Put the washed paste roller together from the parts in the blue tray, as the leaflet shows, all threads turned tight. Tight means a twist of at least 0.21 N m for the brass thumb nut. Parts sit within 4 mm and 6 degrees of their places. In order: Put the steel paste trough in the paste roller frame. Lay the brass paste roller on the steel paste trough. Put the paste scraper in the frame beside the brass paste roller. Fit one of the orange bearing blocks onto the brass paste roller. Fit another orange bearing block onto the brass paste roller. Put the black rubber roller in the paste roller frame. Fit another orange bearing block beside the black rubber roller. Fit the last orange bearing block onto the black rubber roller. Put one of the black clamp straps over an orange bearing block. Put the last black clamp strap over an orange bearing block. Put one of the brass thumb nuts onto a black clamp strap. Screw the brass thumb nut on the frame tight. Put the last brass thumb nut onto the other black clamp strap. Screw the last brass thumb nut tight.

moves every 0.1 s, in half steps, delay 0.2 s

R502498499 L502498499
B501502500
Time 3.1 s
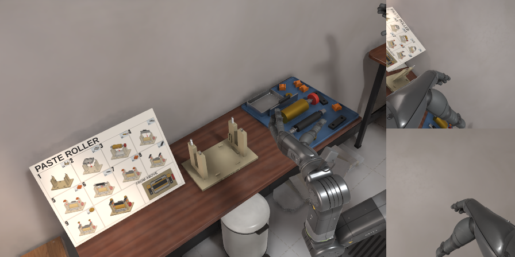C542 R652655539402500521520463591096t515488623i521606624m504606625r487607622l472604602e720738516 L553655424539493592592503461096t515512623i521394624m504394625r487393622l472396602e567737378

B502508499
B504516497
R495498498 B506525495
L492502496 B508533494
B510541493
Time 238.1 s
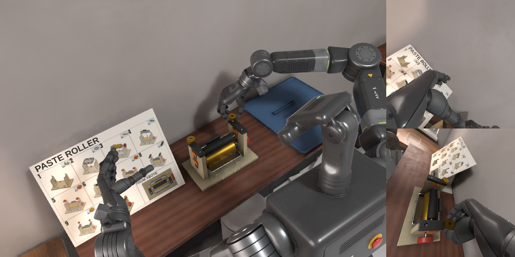C542 R512704484501600500400501508022t514529625i520566625m504564625r487560622l473562609e614654481 L442655398552493585585503448096t515512623i521394624m504394625r487393622l472396602e449737352

R501496497500596500500
R501496497500600500500e439424454
R499498498500610500500
R499496498502618499500e399438442
R499496498502620499500
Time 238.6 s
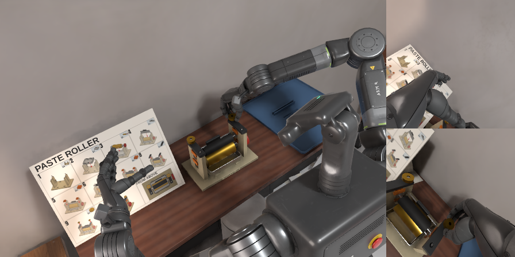C542 R512704484500600499439501580022t514529625i520566625m504564625r487560622l473562609e605636471 L442655398552493585585503448096t515512623i521394624m504394625r487393622l472396602e450737352

R500496500502620499500e392498470
R500496500502620499500
R500498500502620499500
R500498500502618499500t503510497i500493498
R500496500502588499500t501505499i500497499m500498499
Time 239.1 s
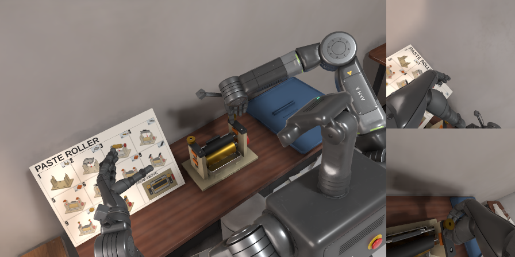C542 R512704484500600499524501597022t514528625i520566625m504564625r487560622l473562609e585633464 L442655398552493585585503448096t515512623i521394624m504394625r487393622l472396602e449737352

R502496499500546500500t500499500i500501500m500501500
R502496499500482500500m500501500r500501500l500501500
R504496499500426500500t501498500i500502500m500501500r500502500l500502500e553478513
R503496497500390500500t501498500i500502500m500502500r500503500l500503500
R503496497500376500500t500496500i500504500m500504500r500505500l500505500
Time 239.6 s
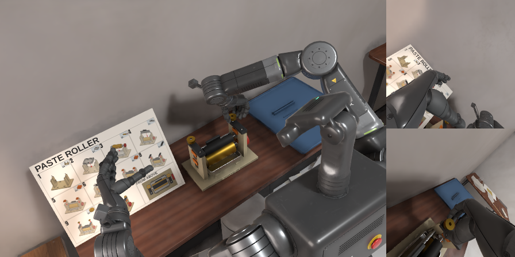C542 R512704484500600500551500586026t514527625i520568625m504566626r487561622l473563609e576636462 L442655398552493585585503448096t515512623i521394624m504394625r487393622l472396602e449737352

R503498497500376500500t500495500i500504500m500505500r500509500l500509500e608506542
R504498499500378500500i500502500r500509500l500509500
R504498499498378501500t501499500e607536545
R504498499498382501500
R504498501499386503500
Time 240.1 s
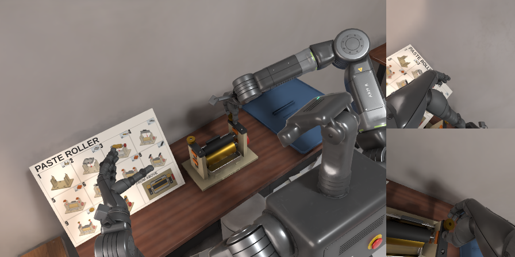C542 R512703484501600500453501588035t514522625i520572625m504572626r487571622l473573609e601638472 L442655398552493585585503448096t515512623i521394624m504394625r487393622l472396602e449737352

R504498501499394503500e564566537
R505498502499400503500
R503498501499404503500
R503500501498406501500
R503500503500402500500
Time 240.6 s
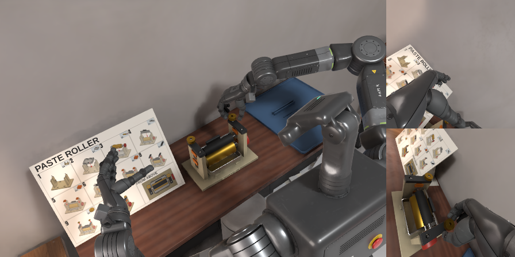C542 R512703484501600500402500520035t515522625i520572625m504572626r487572622l473574609e614654480 L442655398552493585585503448096t515512623i521394624m504394625r487393622l472396602e449737352

R505500502500394500500
R504498501500388500500
R502498499498382501500e408540505
R502498499498378501500
R502498499500376500500
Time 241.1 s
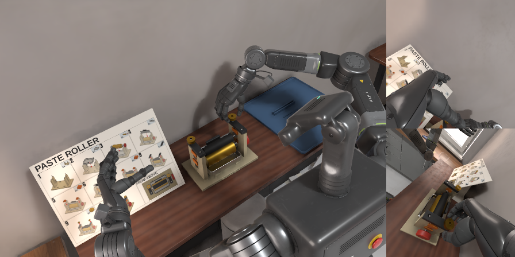C542 R513703484501600500423501437035t515522625i520572625m504572626r487572622l473574609e603669485 L442655398552494585585503448096t515512623i521394624m504394625r487393622l472396602e449737352

R502500499500394500500t500507500i501495500m500494500r500495500l499496500
R502500499500436500500
Rt500507500i500495500m500494500r500495500l500495500
Rt500501499i500495500m500493499r500495500l500495500
R504498499502502499500i500494500m500494499r500495500l500495500
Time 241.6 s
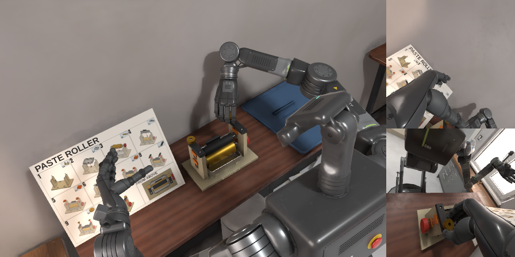C542 R512703484499600499481499402025t515527625i521567626m504566626r487567622l472570609e583672481 L442655398552493585585503448096t515512623i521394624m504394625r487393622l472396602e450737352

R502498499502504499500t500505499i500498500m500498499r500494500l500494500
R503498501502520499500t501512498i500498499e519492506
R504498501502558499500t501516496i499496498m500498498l500497500
R504498499500596500500m501496498e602490523
R503498497500616500500t501513497i499493498m501495498l500499500
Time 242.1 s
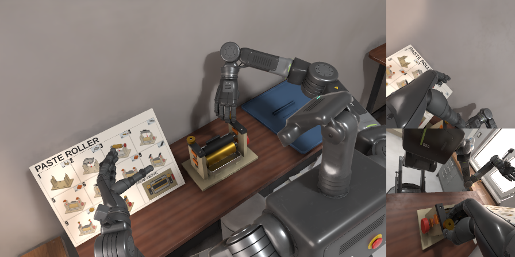C542 R512703485500600501465501406022t515529625i521566626m504566626r487560622l472562609e587671483 L442655398552493585585503448096t515512623i521394624m504394625r487393622l472396602e449737352

R503498497500620500500t501512497
R501496496501620502500m500494498e596456496
R501496497501616502500e576430481
R501496497501608502500
R501498497499600503500
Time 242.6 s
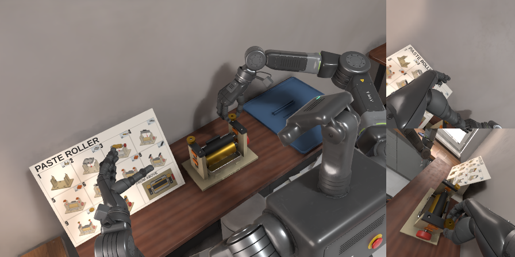C542 R512703484501600500403501475022t515529624i521566625m504566625r487560622l472562609e611662484 L442655398552493585585503448096t515512623i521394624m504394625r487393622l472396602e449737352

R501498497499596503500e503422467
R501498497501596502500
R499498498500596500500
R500498500500604500500e440428457
R500498500500612500500
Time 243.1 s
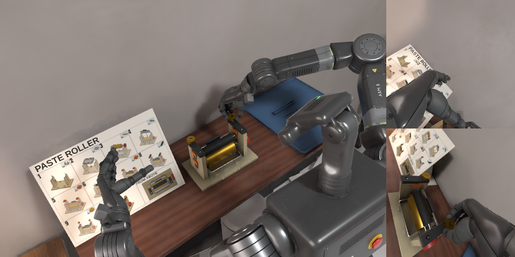C542 R512704484500600500415500553022t515529624i521566625m504566625r487560622l472562609e612644476 L442655398552493585585503448096t515512623i521394624m504394625r487393622l472396602e449737352

R500498500502620499500
R500498500502624499500
R501498502500626500500e387496470
R501498502499624498500
R503498501499626498500
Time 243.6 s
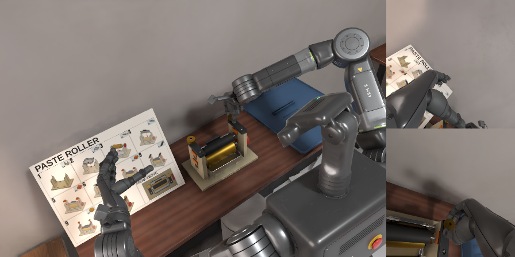C542 R512704484499600500495500600022t515529624i521566625m504566625r487560622l472562609e590634466 L442655398552493585585503448096t515512623i521394624m504394625r487393622l472396602e449737352

R503498501499618498500
R502498499499582498500
hold
hold
R504498499498502501500
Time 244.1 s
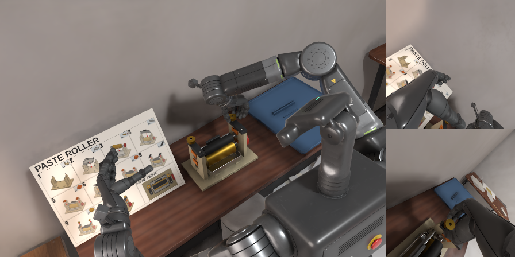C542 R511704484500600501566500575022t514529624i521565625m504566625r487560622l472562609e573639462 L442655398552493585585503448096t515512623i521394624m504394625r487393622l472396602e449737352

hold
hold
Rt502507498i500497499m500497499
R504496499500494500500t500501500i500499500m500499500
R504496499500456500500t500499500i500501500m500501500r500501500l500501500
R503496497500412500500t500499500i500502500m500502500r500502500l500502500e566478519
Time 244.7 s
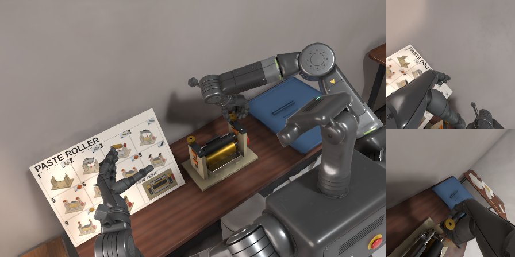C542 R512704484500600500567500574022t514529625i521566625m504566625r487560622l472562609e572639462 L442655398552493585585503448096t515512623i521394624m504394625r487393622l472396602e449737352

R503498497500382500500t500498500i500502500m500503500r500503500l500503500
R505498496500376500500t499498500i500503500m500503500r500503500l500503500e606492537
R505498496501376502500t500495500i500504500m500504500r500509500l500509500
R503496497501378502500r500509500l500509500e611526543
R503498497498380501500t500498500i500501500l500507500
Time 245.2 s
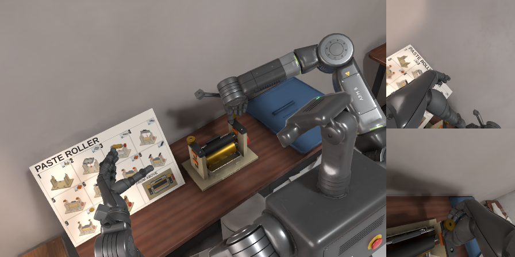C542 R512704484501600500495500600029t515525625i521569626m504569626r487563622l473565609e592637469 L442655398552493585585503448096t515512623i521394624m504394625r487393622l472396602e449737352

R504498499498382501500e595554541
R504498501499388503500
R504498501499394503500
R503498501499400503500
R503498501499402503500
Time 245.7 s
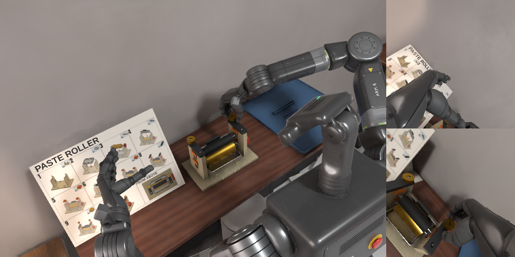C542 R512703484501600500415501553034t515522625i521571626m504572626r487572622l473574609e613650479 L442655398552493585585503448096t515512623i521394624m504394625r487393622l472396602e449737352

R503498503499400503500
R505500502500396500500
R503500501500392500500
R502498499500386500500e420546509
R502498499499380503500
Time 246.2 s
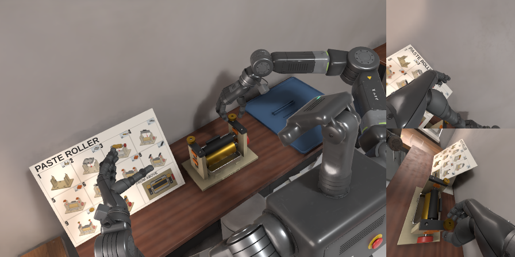C542 R513703484501600500402501481034t515522625i521571625m504572626r487572622l473574609e612664484 L442655398552493585585503448096t515512623i521394624m504394625r487393622l472396602e449737352

R502498499501376502500
R503500501500378500500t500504500i500498500m500498500r500499500l500499500e371506476
R502498499499410498500t500508500i500495500m500494500r500495500l500495500
Ri500495500
R504498501502488499500t500506500i500494500m500494500r500495500l500495500
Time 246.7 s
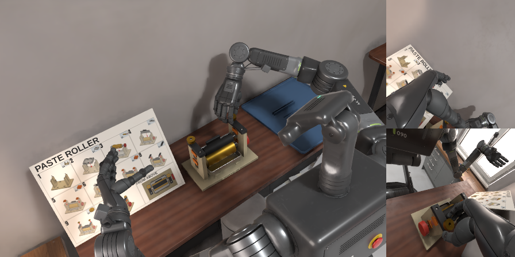C542 R512704485499600500469499405031t515524625i521570626m504571626r487571622l473573609e584671482 L442655398552493585585503448096t515512623i521394624m504394625r487393622l472396602e450737352

Rt500501499i500497500m500494499r500495500l500495500
R504498499502502499500i500499499m500497499r500495500l500495500
R502498499502504499500t501507498i500496499m501498499r500494500l500494500
R503498501502534499500t501513497i500494498
R504498501502574499500e578496521
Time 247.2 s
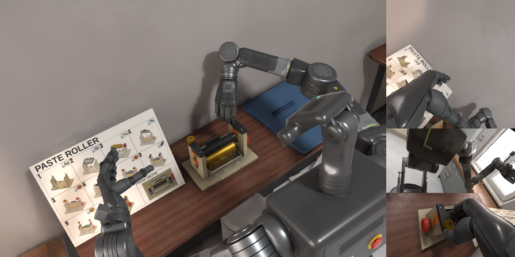C542 R512703484500600500480500402024t514526625i521567626m503564626r487562622l473564609e582671481 L442655398552493585585503448096t515512623i521394624m504394625r487393622l472396602e450737352

R506498498500608500500t501511498m500498499
R505498496501620502500i499493499m500497499e618482515
R503498497499622503500t504511497i499492498m500496498
R501498496499620503500t504512497m500495498e590448491 Le500500500
R501498496499612503500i499491498
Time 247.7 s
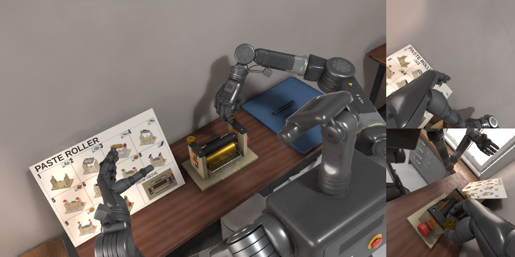C542 R513704484501600501421501439022t513529624i522567626m504565626r487559622l473561609e605668485 L442655398552493585585503448096t515512623i521394624m504394625r487393622l472396602e449737352

R501496496501604502500t504513497i499492498m500496499e541418473
R501498497501598502500
R501498497501596502500
R501498497500596500500
R499498498500600500500e453426464
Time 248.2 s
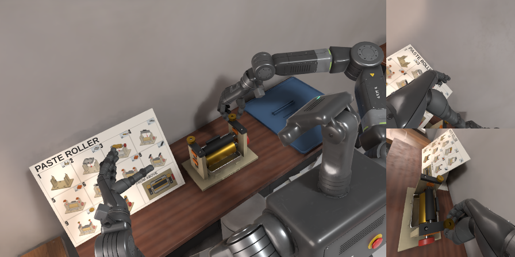C542 R512704484500600500403500522021t514529625i521566626m504565625r487559622l473561609e614652480 L442655398552493585585503448096t515512623i521394624m504394625r487393622l472396602e449737352

R499498498502606499500
R499498498502616499500e411432453
R499498498502620499500
R500498500502624499500e385462450
R500498500501624497500
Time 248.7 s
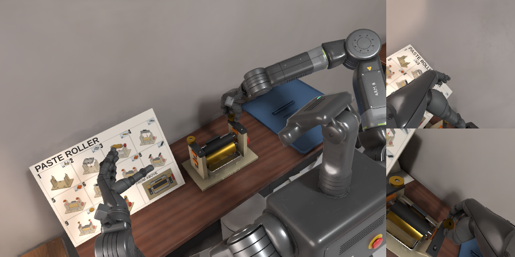C542 R512704484500600499446501584021t514530625i521567626m504565625r487559622l473561609e603639472 L442655398552493585585503448096t515512623i521394624m504394625r487393622l472396602e449737352

R501498502501624497500
R501498502501624497500
R501498502501608497500t505513497
R500498500501566497500
R502498499
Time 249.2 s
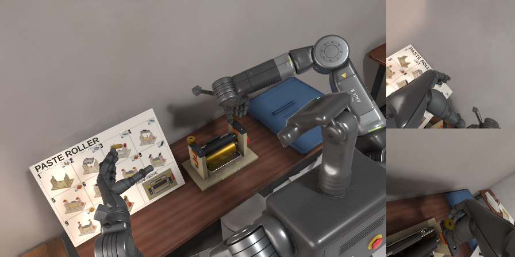C542 R512704484500600500552500585021t514529625i521567626m504565625r487559622l473561609e574637462 L442655398552493585585503448096t515512623i521394624m504394625r487393622l472396602e449737352

hold
R502498499500500500500
Rt504511497i499492498m500497499
Rt501505499i500497499m500499499
R503498501500498500500t500499500i500501500m500501500
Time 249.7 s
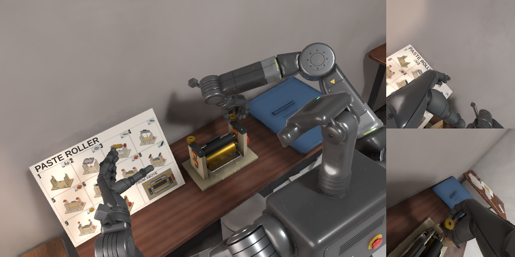C542 R512704484500600500567500574022t515529625i521567626m503565625r487559622l473561609e571638461 L442655398552493585585503448096t515512623i521394624m504394625r487393622l472396602e449737352

R503498501500464500500t500499500i500501500m500501500r500501500l500501500
R502498499501420502500t500498500i500501500m500502500r500503500l500503500
R504496499501388502500t500498500i500502500m500502500r500504500l500504500e590478527
R505496496500378500500t500495500i500504500m500504500r500506500l500506500
R506496498500376500500t500494500i500504500m501504500r500509500l500509500e608506540
R505498496498376501500i500501500r500509500l500508500
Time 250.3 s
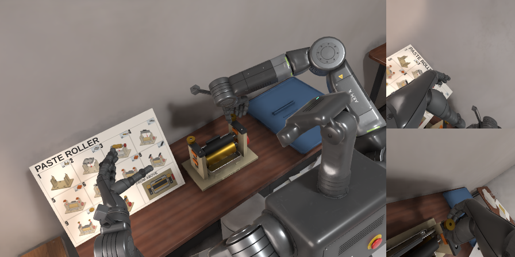C542 R511704484500600500530500595027t515527625i521569626m503568626r487562622l473564609e581636464 L442655398552493585585503448096t515512623i521394624m504394625r487393622l472396602e449737352

R506500498498378501500t500499500e607538545
R504500499500382500500r500502500
R504498501501388502500
R504498501499394503500
R505498502499400503500
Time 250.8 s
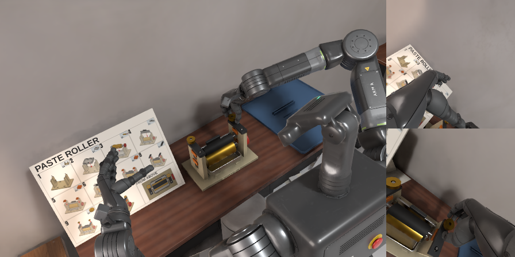C542 R512704483501600500428501570035t515522625i521572626m504571626r487572622l473573609e609645477 L442655398552493585585503448096t515512623i521394624m504394625r487393622l472396602e450737352

R503498503498402501500
R503500503498402501500
R503500503498398501500
R504500501498392501500
R504498501500386500500e430552512
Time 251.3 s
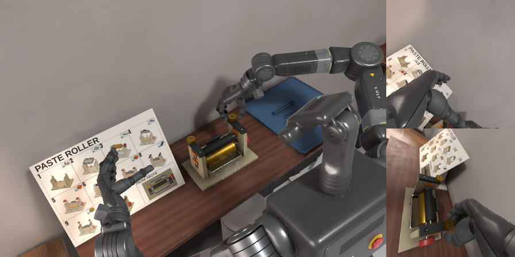C542 R512703484501600500400501502035t515522625i521572626m504571626r487572622l473573609e614659483 L442655398552493585585503448096t515512623i521394624m504394625r487393622l472396602e450737352

R502498499500380500500
R500498500500376500500e386522489
R500498500500376500500
R502498499500400500500t500507500i500494500m500494500r500495500l500496500
R504500499500446500500
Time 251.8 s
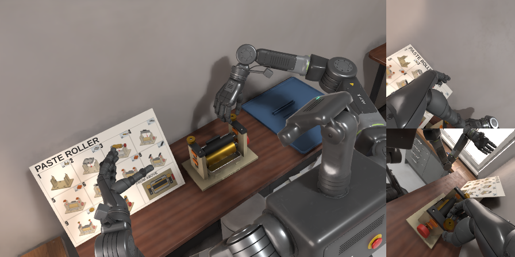C542 R512703485500600500448500414035t515522625i521572626m504571626r487572622l473573609e590671484 L442655398552493585585503448096t515512623i521394624m504394625r487393622l472396602e449737352

Rt500507500i500494500m500494500r500495500l500496500
Rt500501499i500494499m500494499r500495500l500495500
R504498499501502497500i500498499m500497499r500495500l500495500
Rt501507498i500496499m500498499r500493500l500493500
R503498501502526499500t502513497i500495499e528494507
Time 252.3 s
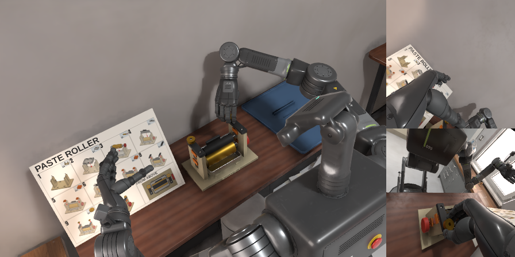C542 R512704484499600500480499402024t514526625i521566626m504565626r487565622l473567609e582672481 L442655398552493585585503448096t515512623i521394624m504394625r487393622l472396602e449737352

R504498501502566499500t502516496i499493498m500497499
R506498498500602500500t502515497e608490523
R505498496501618502500t502513497i499492498
R503498497501620502500
R501498496501616502500m500495498e592454495
